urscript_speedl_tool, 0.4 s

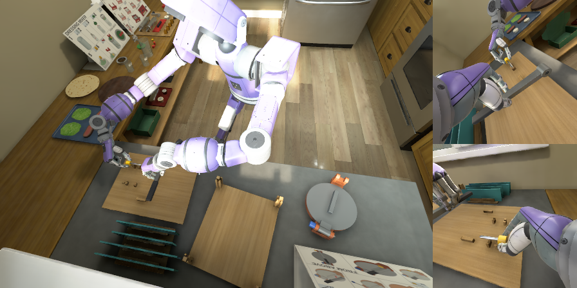R -482 845 471, 60 78 -14, -22 0 -97, 8, tips 15 31 124, 15 62 125, 7 45 63, -10 43 56. L -301 790 386, -1 100 -6, 97 0 -25, 12, tips 15 -33 124, 22 -59 125, 4 -59 126, -12 -60 121. Base. Camera 1654, -6 83 55, 100 7 0

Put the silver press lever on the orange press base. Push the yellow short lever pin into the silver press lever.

speedl(in_tool([0.023, 0.001, -0.030, 0.00, 0.00, 0.00]), a=5) # right
rq_move(255) # right
set_thumb([0.000, 0.000, 0.000]) # right
set_index([0.000, 0.000, 0.000]) # right
set_middle([0.000, 0.000, 0.000]) # right
set_ring([0.000, 0.000, 0.000]) # right
speedl(in_tool([0.062, 0.220, -0.078, 0.02, 0.01, 0.17]), a=5) # left
rq_move(255) # left
set_thumb([0.000, 0.000, 0.000]) # left
set_index([0.000, 0.000, 0.000]) # left
set_middle([0.000, 0.000, 0.000]) # left
set_ring([0.000, 0.000, 0.000]) # left
set_base([0.000, 0.000, 0.000])
